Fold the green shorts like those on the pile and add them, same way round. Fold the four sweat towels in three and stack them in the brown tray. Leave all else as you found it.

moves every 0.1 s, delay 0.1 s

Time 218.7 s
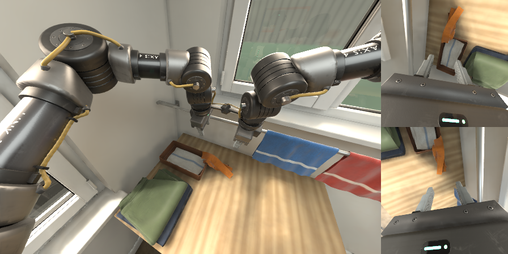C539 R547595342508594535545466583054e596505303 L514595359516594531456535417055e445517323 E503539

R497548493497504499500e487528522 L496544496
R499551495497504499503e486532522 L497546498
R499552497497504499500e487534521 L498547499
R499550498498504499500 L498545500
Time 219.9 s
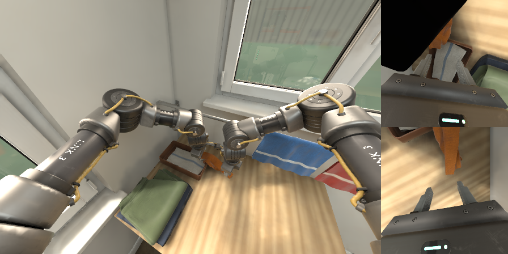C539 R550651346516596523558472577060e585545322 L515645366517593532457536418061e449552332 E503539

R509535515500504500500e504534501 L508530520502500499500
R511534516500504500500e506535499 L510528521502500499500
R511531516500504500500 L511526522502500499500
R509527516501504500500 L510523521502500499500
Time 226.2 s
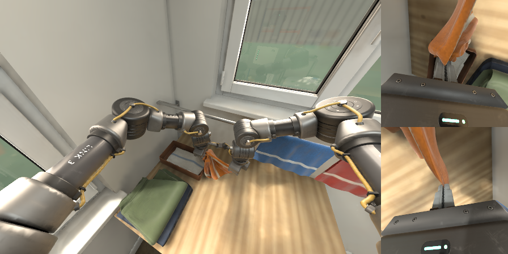C539 R558648343515597520560475576002e598552319 L518647368516594530456534417004e453558331 E503539

R503474482499495500500e503466494 L498476482497500501500
R503473481498495500500e507468492 L498476480495500501500
R503473481497495501500 L498475480494501501500
R503472481497495501500 L498473479494501501500
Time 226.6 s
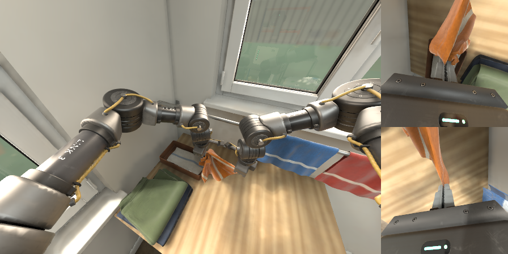C539 R559638336514597520554476580002e600540317 L517637361516595526456531416004e451551331 E503539

R503472481497495501500 L498473479494501502500
R502472481497496501500 L498473478494500502500
R500471481497496502500e510475487 L498472477493500502500
R499472480496496502500e505467486 L497472477493500501500e499472495
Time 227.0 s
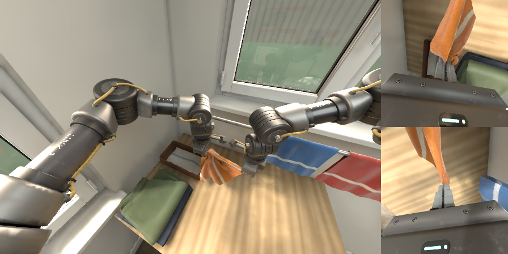C539 R560627329511598517550480584002e604531312 L516627353514597519454523414004e449544331 E503539

R499473479495496501500e502466485 L496473477492501502500e500468493
R498472478492497501500e503470485 L495473477491501503500e503464491
R497472477490499501500 L495473476490500504500e505468490
R496472477488500502500 L496472477490500505500
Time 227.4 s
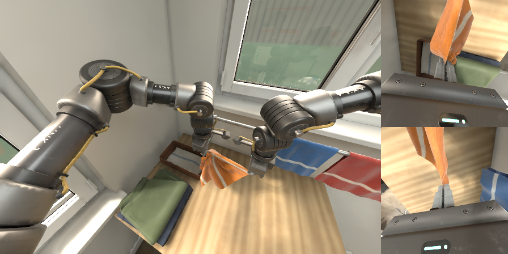C539 R559616320508599510546487588002e606520307 L515616344511599508453513413004e449533329 E503539

R496474476488500501500 L495474477489500505500e505475490
R494476477488500501500 L494475477489500504500e504475490
R493479477488500501500 L493478477490500504500e503478491
R491483476488500502500 L492483477490500504500e503483492
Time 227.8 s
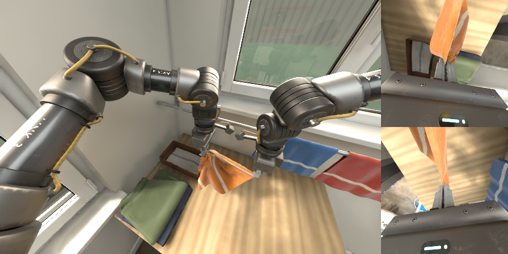C539 R557606311506600495547502588002e607512302 L513606335505600495453498412004e451522325 E503539

R491487476489500502500 L491487476490500505500e503484492
R491491475489500502500 L490490476490500505500e501488494
R490492475489500503500 L489491475490500505500e500492496
R489494474489500503500 L488494475490500505500
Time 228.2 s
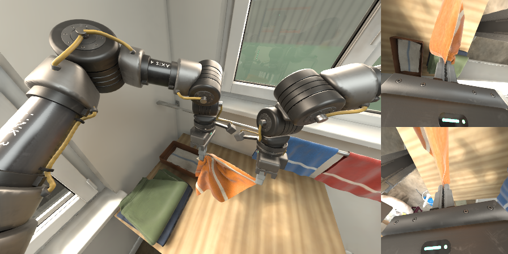C539 R554601302503598480546516587002e608510300 L509601326499598482454484413004e451516322 E503539

R489495476490500503500 L488495476491500505500
R492497484493499502500 L492497484494500503500
hold
R500500499499500500500
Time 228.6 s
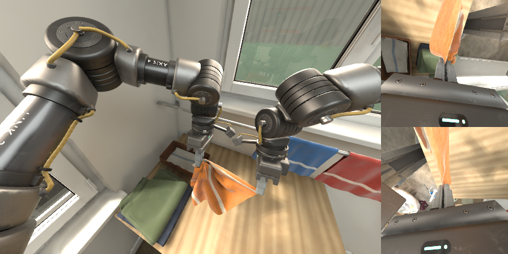C539 R550599294500595470545527585002e608511300 L506599318494596473455473415004e451515321 E503539

hold
hold
hold
hold
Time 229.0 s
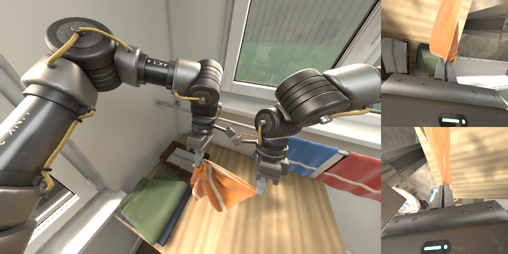C539 R550599294500595469545527585002e608511300 L506599318494596472455473415004e451515321 E503539

hold
hold
hold
hold
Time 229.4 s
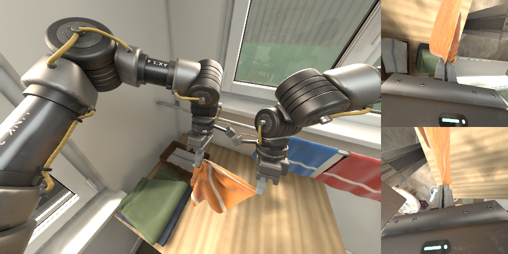C539 R550599294500595469545527585002e608511300 L506599318494596472455473415004e451515321 E503539

hold
hold
hold
hold
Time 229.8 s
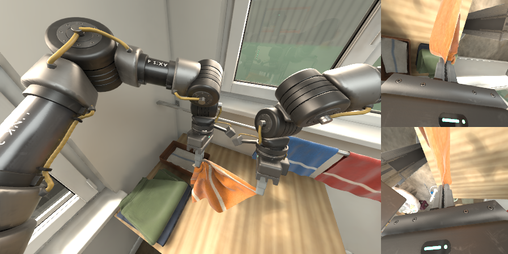C539 R550599294500595469545527585002e608511300 L506599318494596472455473415004e451515321 E503539

hold
hold
hold
hold
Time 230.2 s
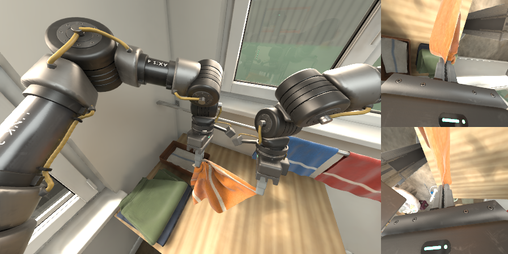C539 R550599294500595469545527585002e608511300 L506599318494596472455473415004e451515321 E503539

hold
hold
hold
hold
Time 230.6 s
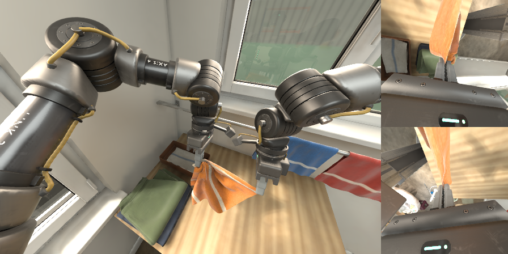C539 R550599294500595469545527585002e608511300 L506599318494596472455473415004e451515321 E503539

hold
hold
hold
hold
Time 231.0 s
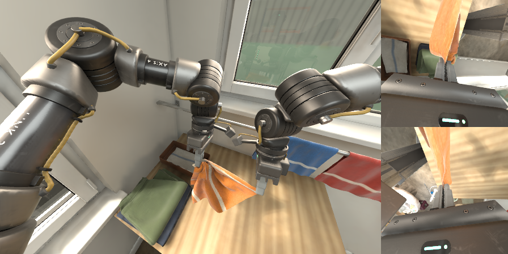C539 R550599294500595469545527585002e608511300 L506599318494596472455473415004e451515321 E503539

hold
hold
hold
hold
